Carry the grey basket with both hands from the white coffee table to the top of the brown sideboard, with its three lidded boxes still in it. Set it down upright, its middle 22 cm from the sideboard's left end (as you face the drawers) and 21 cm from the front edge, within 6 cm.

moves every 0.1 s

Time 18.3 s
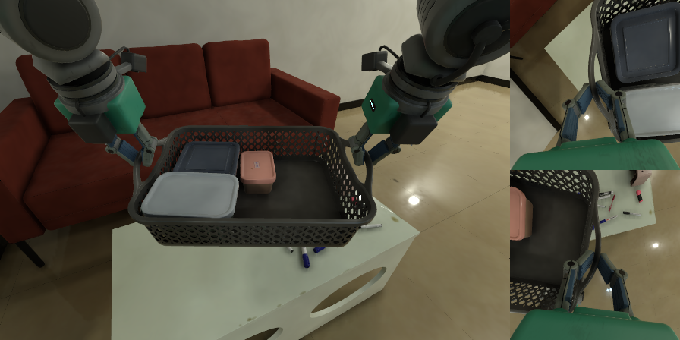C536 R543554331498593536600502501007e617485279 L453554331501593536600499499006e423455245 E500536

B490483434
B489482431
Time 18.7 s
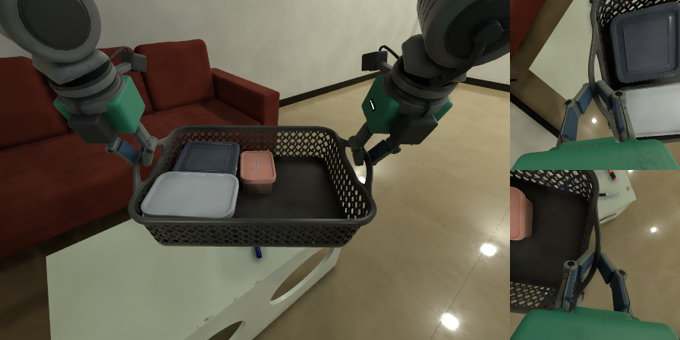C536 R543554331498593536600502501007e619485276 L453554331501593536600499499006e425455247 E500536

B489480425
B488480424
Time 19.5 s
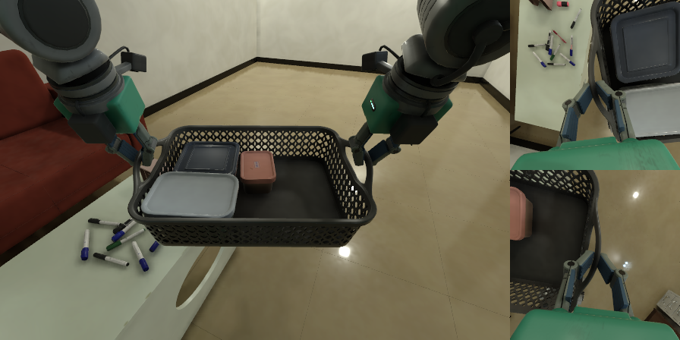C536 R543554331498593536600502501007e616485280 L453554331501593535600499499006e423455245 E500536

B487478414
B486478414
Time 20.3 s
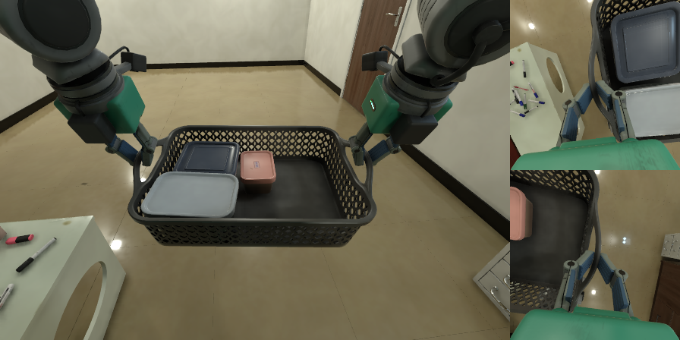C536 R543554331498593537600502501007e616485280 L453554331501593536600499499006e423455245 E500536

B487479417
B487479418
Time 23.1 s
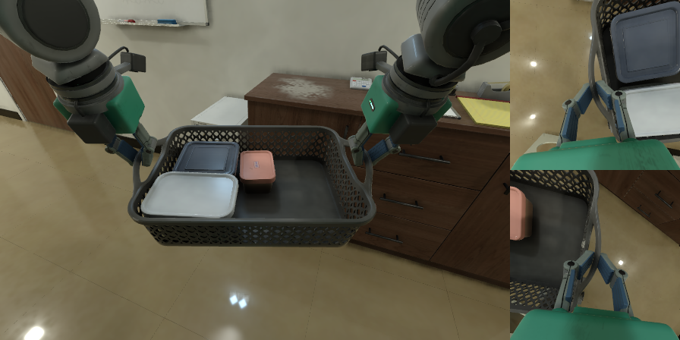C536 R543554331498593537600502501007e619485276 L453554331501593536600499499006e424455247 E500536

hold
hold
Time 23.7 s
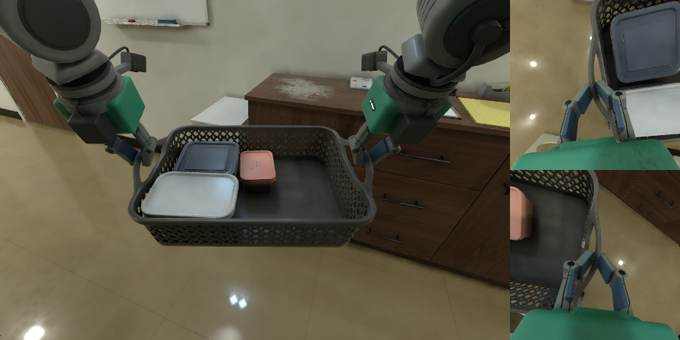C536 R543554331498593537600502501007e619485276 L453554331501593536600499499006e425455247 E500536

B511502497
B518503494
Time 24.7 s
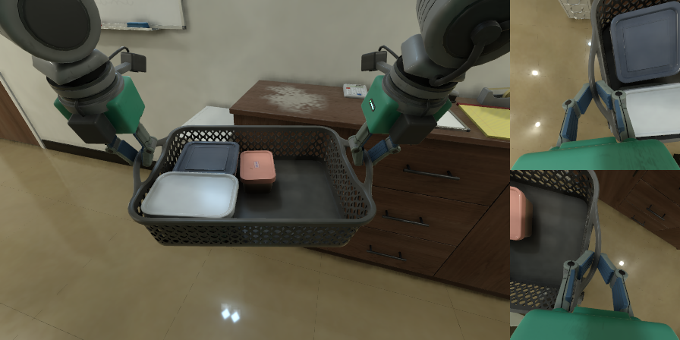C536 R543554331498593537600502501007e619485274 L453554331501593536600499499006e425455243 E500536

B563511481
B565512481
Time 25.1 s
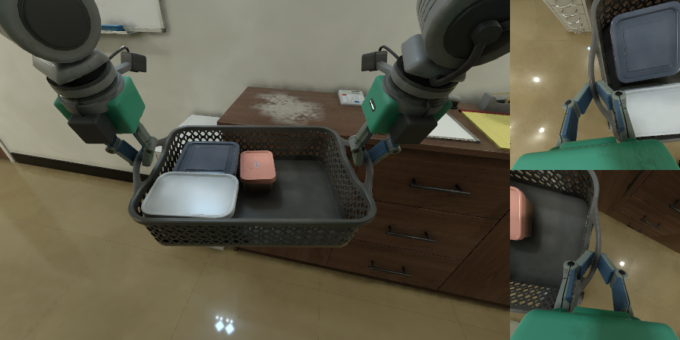C536 R543554331498593537600502501007e620485273 L453554331501593536600499499006e426455242 E500536

B571512479
B571512480
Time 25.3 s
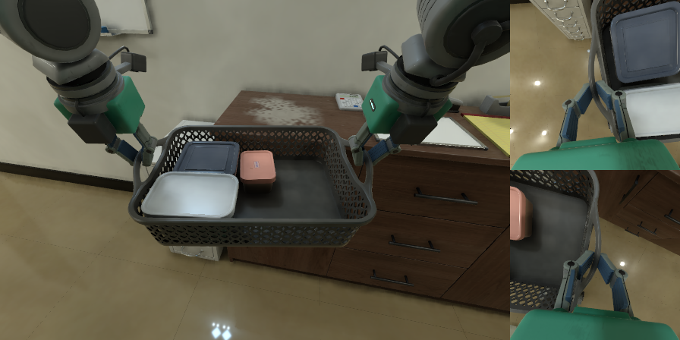C536 R543554331498593536600502501007e619485276 L453554331501593536600499499006e425455246 E500536

B571512480
B571512479
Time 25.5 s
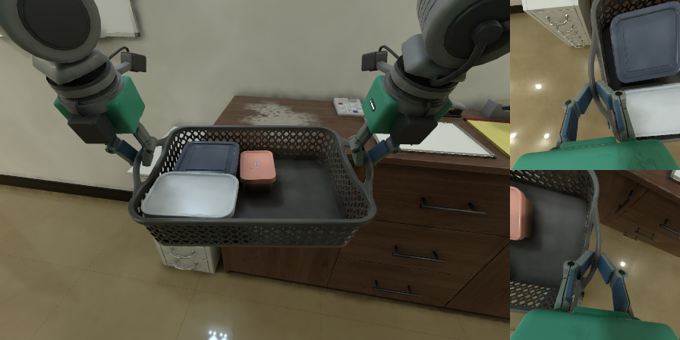C536 R543554331498593537600502501007e620485273 L453554331501593536600499499006e425455242 E500536

B569512479
B567512480
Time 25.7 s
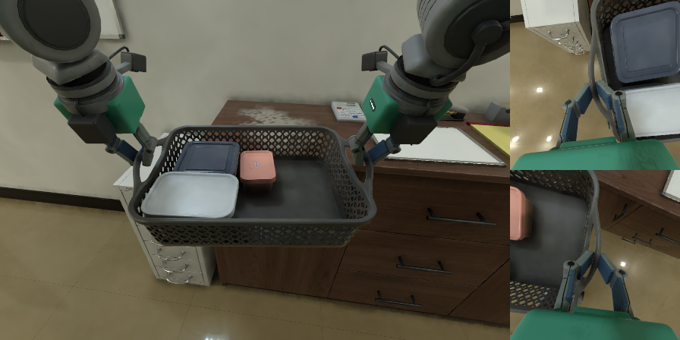C536 R543554331498593536600502501007e620485273 L453554331501593536600499499006e425455242 E500536

B565511481
B562511482
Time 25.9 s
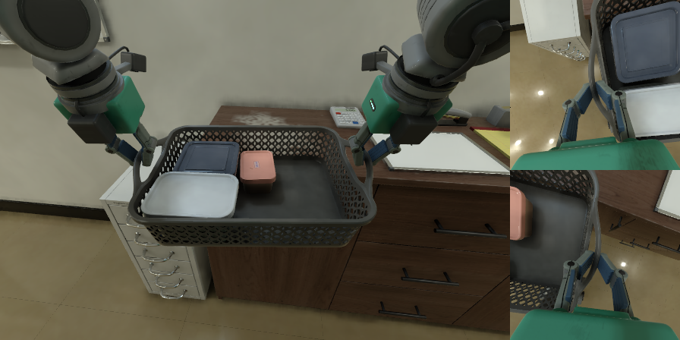C536 R543554331498593536600502501007e620485276 L453554331501593536600499499006e425455246 E500536

B559510483
B554510484
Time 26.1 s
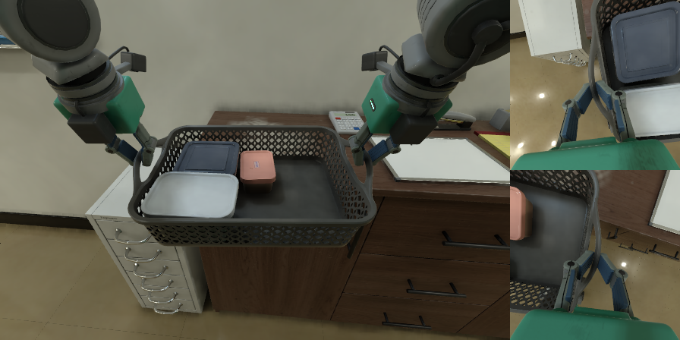C536 R543554331498593536600502501007e619485276 L453554331501593535600499499006e425455246 E500536

B550509485
B545508487
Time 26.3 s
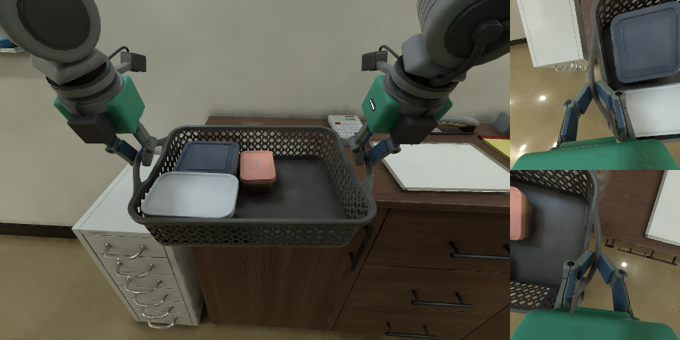C536 R543554331498593536600502501007e620485274 L453554331501593536600499499006e425455243 E500536

B541507488
B535506490
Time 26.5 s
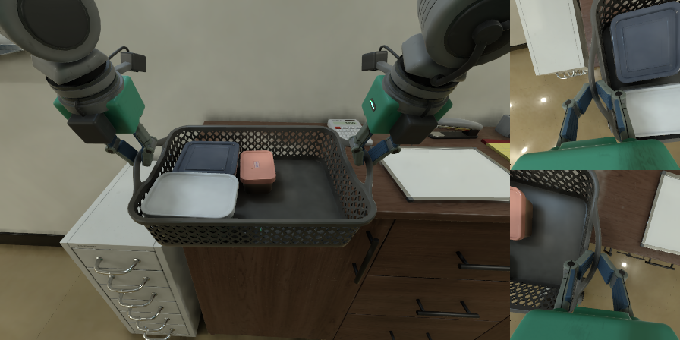C536 R543554331498593536600502501007e620485274 L453554331501593536600499499006e425455244 E500536

B529505491
B523505493
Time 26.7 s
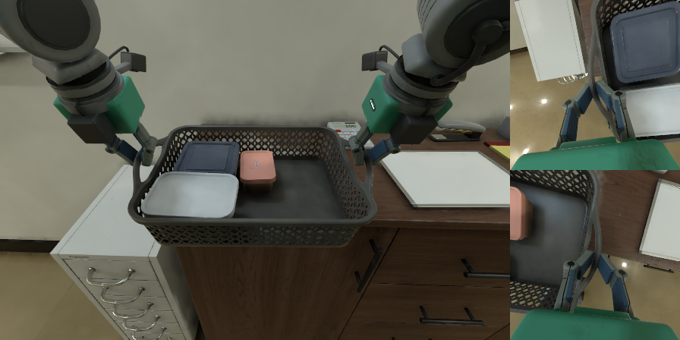C536 R543554331498593536600502501007e620485275 L453554331501593535600499499006e425455245 E500536

R503498498 B517504495
B510502497
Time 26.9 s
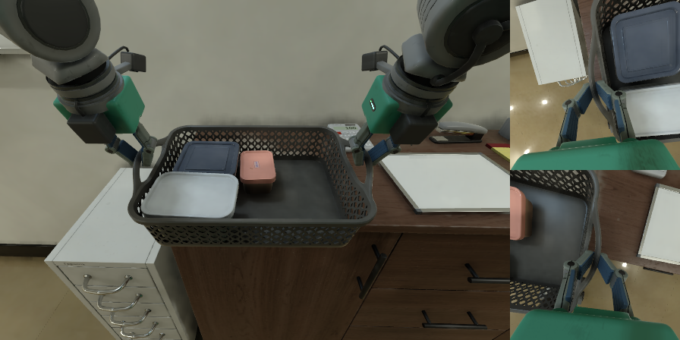C536 R543554331498593536600502501007e619485276 L453554331501593535600499499006e425455246 E500536

hold
hold
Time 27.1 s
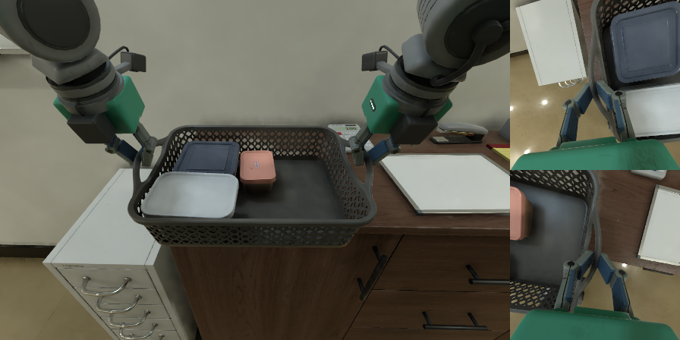C536 R543554331498593536600502501007e619485276 L453554331501593536600499499006e425455246 E500536

hold
hold
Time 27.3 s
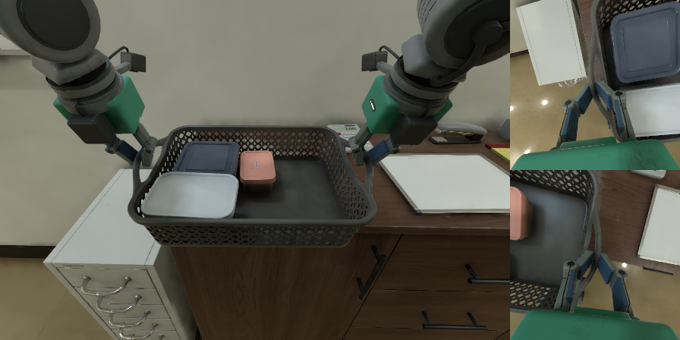C536 R543554331498593537600502501007e619485276 L453554331501593536600499499006e425455247 E500536

hold
hold
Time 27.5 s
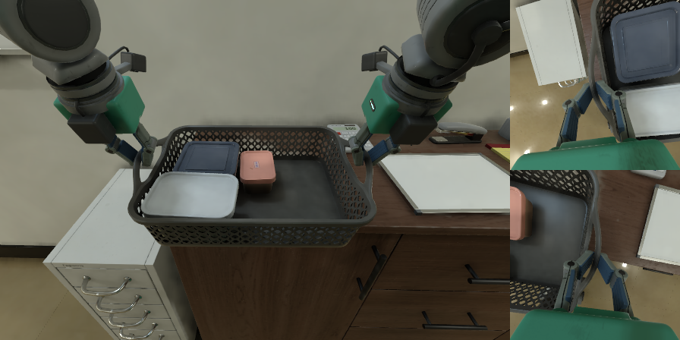C536 R543554331498593536600502501007e619485276 L453554331501593536600499499006e425455246 E500536

hold
R500498507500500500500 L501498507500500500500
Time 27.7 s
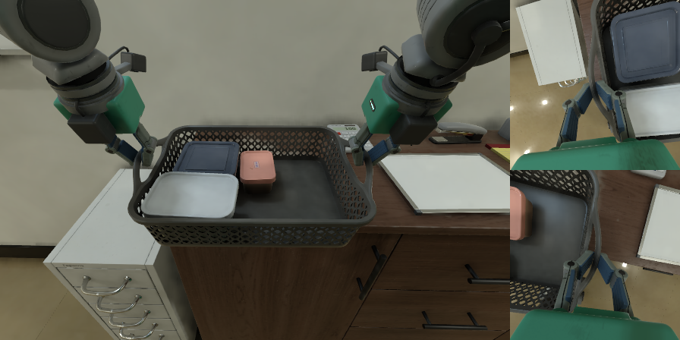C536 R543554332498593536600502501007e619485276 L453554331501593536600499499006e425455247 E500536

R502498516 L502498517
R503498527 L504499529
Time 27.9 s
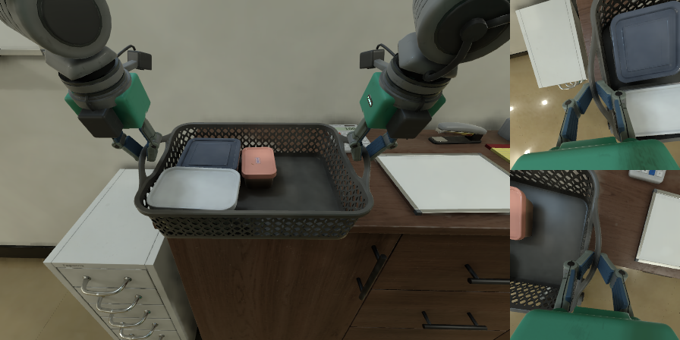C536 R544554335498593536600502501007e619486277 L454554334501594535600499499006e425456250 E500536

R504498535 L505499537501501500500
R504499542501501500500 L506499544
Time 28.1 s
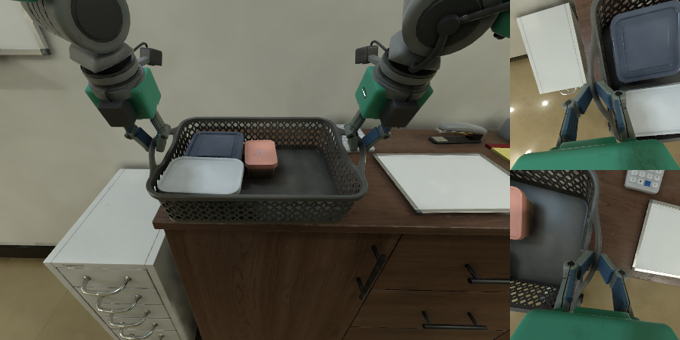C536 R545554345498593536600502501007e618488280 L455554345502594535600499498006e426459257 E500536

R504500547 L507500549
R505502548501501499500 L508502551501501500500
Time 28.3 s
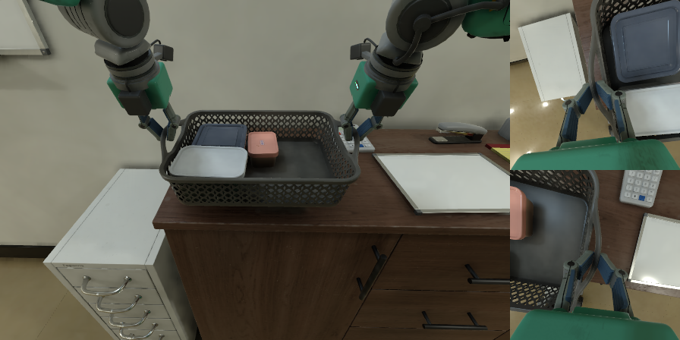C536 R547555355498593536600502500007e615490284 L456555356502594535600499498006e427463265 E500536

R505504547 L508504550
R503507543501501500500 L507508545
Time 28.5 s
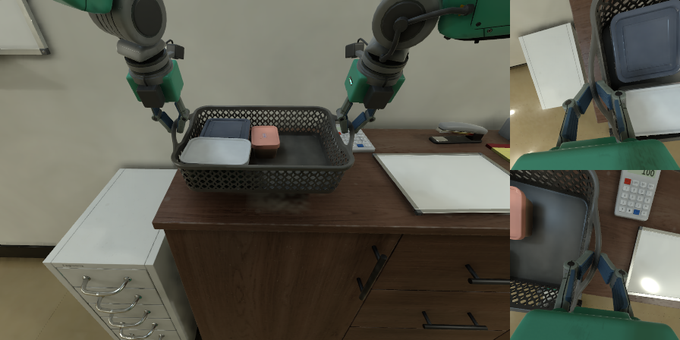C536 R548557366498593536600502499007e612493288 L457557367502594535600499497006e428468274 E500536

R502510538 L507511539501501500500
R501514528 L506515529
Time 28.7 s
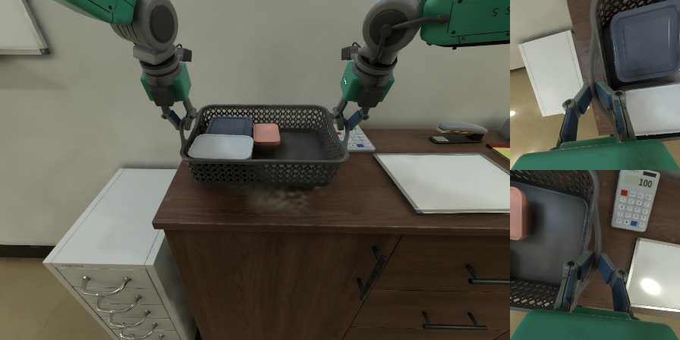C536 R549560374498593536600502498007e609496292 L458560375502594534600499497006e430474281 E500536

R499516519 L505517519
R498515509 L504514510e502516516
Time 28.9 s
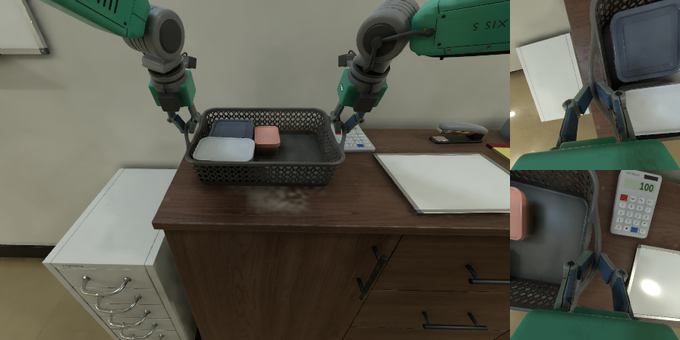C536 R549564377499593536600502498007e607499295 L459565379502594535600499497006e431478286 E500536

R497511503 L503511504
R496507499 L502507500
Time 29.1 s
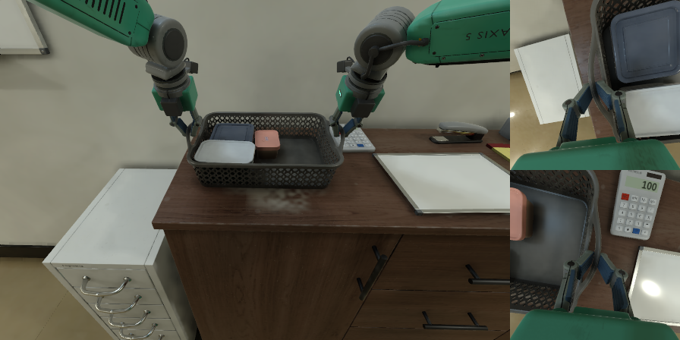C536 R550566378499593536600502498007e607500296 L459567380502594535600499497006e430480288 E500536

R496504499 L502504498
L502501498
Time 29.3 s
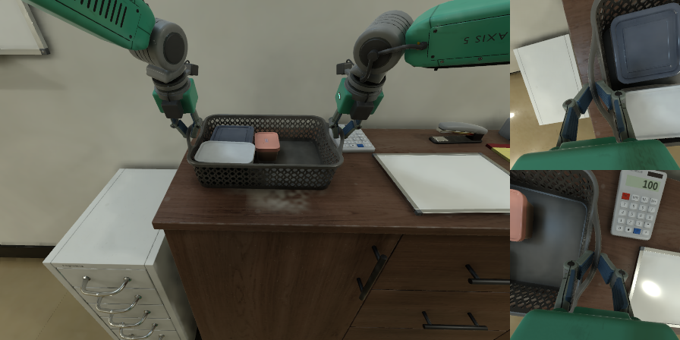C536 R550567378499593537600502498007e607501297 L459568380502593535600499497005e431480288 E500536

L502501498
hold
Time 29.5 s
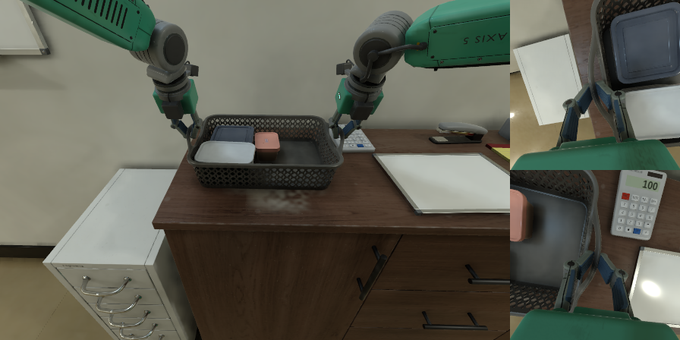C536 R550567378499593537600502498007e607501297 L459568380502593535600499497004e431480289 E500536

hold
R496499498500500500510 L502499498500500500510
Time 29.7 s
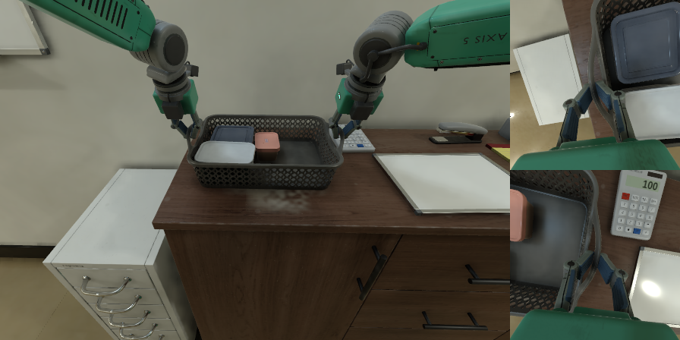C536 R550567378499593537600502498007e607501297 L459568380502593535600499497004e431480289 E500536

R496498498500500500511 L502498498500500500513
R496497498
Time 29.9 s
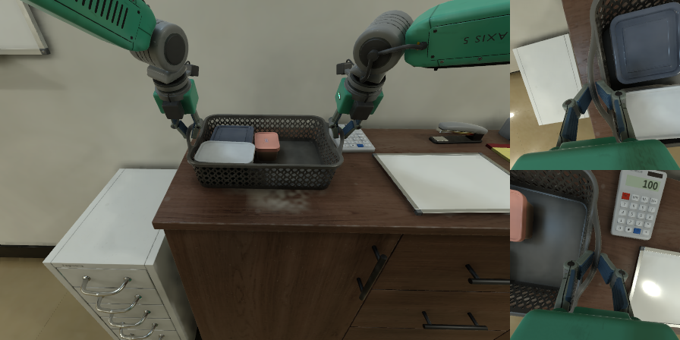C536 R549567378498593537600503498007e607501297 L459568380502594535600499497014e431480289 E500536

hold
hold
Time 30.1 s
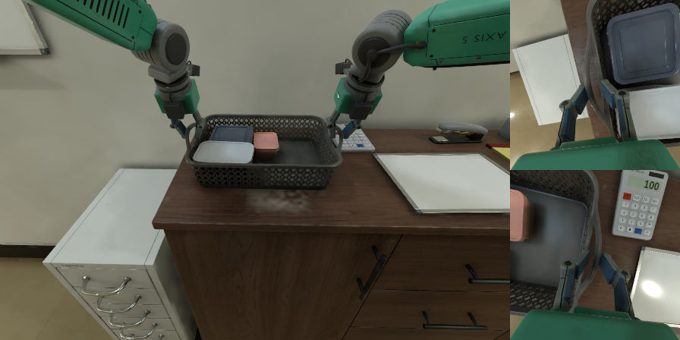C536 R549567378498593537600503498018e607501297 L460568380502594535600499497019e431480288 E500536

hold
hold
R499497499500500499506 L499497499500500500505
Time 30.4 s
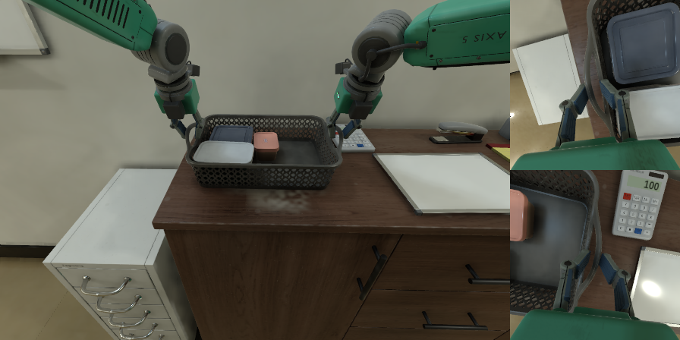C536 R549567378498593537600502498019e607501297 L460568380502594535600499497019e431480288 E500536

R499490499 L499490499
R500480498500500500516 L499481498500500499522
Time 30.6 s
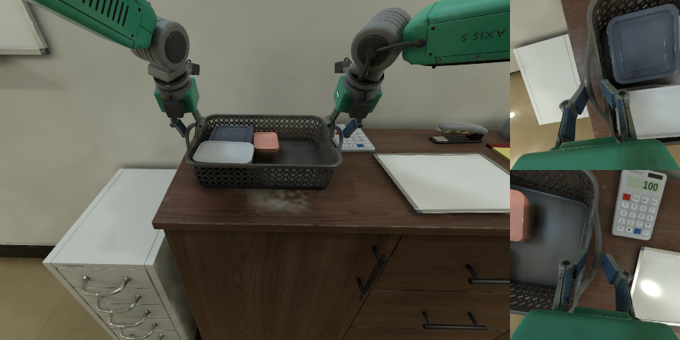C536 R549566378499593537600502498025e606500296 L460567380502594535600499497019e431480288 E500536

R501471493 L497471494
R503466487500500500540 L496464488501500500540
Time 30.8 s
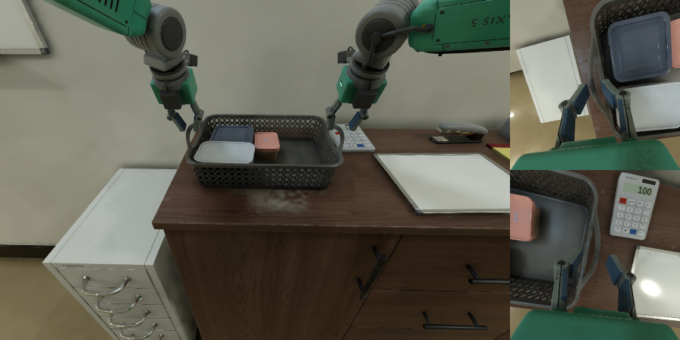C536 R549560377499593537600502498041e607498295 L459561379502594535600499497030e430477286 E500536

R504464476500500500540 L493463477501500500540
R506466466500500500540 L491467466500500500540
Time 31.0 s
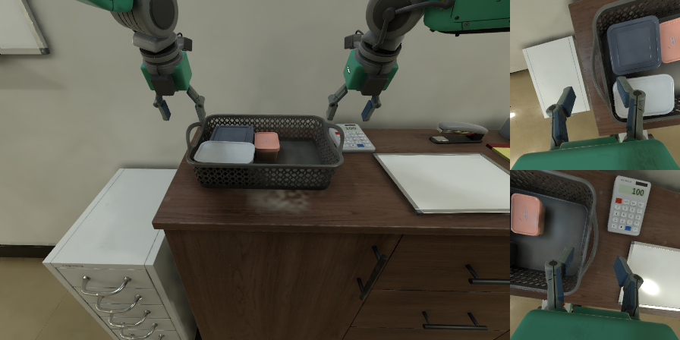C536 R550552372499593537600502498078e610494291 L458553374502593536600499497070e428472280 E500536

R506472458500500500538 L490473459500500500540
R506479456 L490479457500500500533
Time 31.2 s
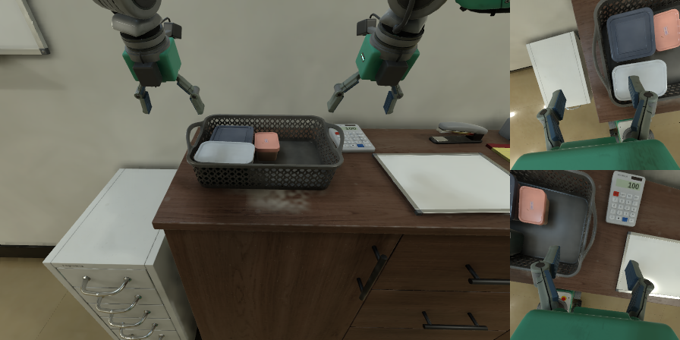C536 R552546364498593537600502498107e614491285 L456547366502593536600499497107e426466272 E500536

R505486463 L491486463
R504491472 L492491473
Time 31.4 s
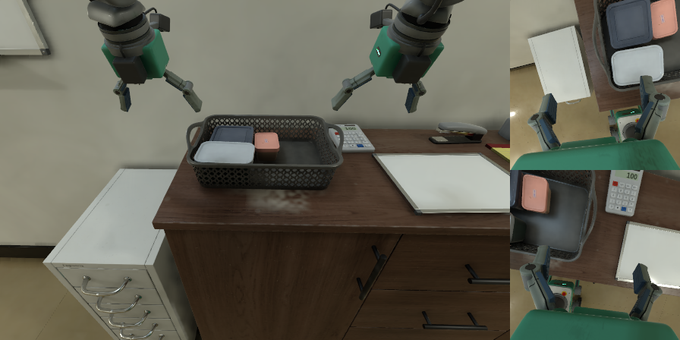C536 R553543356498593538600502498116e619489281 L454544358502593537600499497116e424462264 E500536

R501496485 L495496486
hold
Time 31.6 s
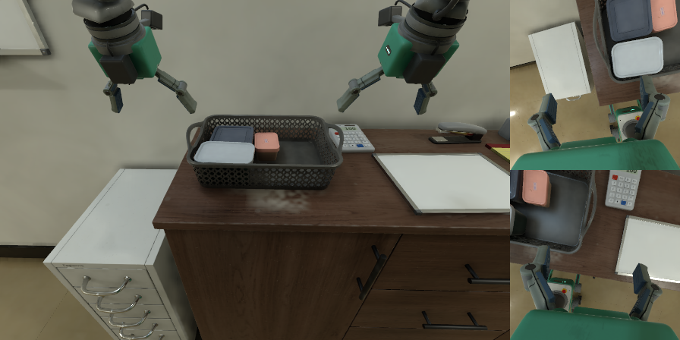C536 R554542352499593537600502498116e620488279 L454543355502593537600499497116e423461261 E500536

L499499500499500500500
hold
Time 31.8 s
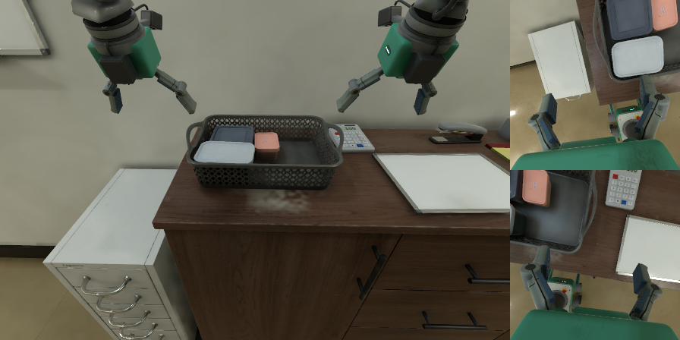C536 R554542352499593537600502498116e620488279 L453543354502593536600499497116e423461261 E500536

hold
hold
